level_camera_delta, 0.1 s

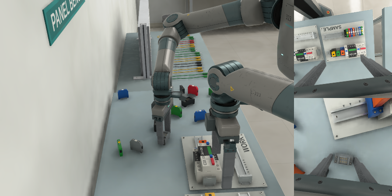R 24 810 1165, 0 100 0, -38 0 -92, 76. L 162 587 693, 0 100 0, 0 0 -100, 128. Base. Camera 834, -3 47 88, 100 6 0

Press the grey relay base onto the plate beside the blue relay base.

R500501500500500500500 L500500500 B500500500
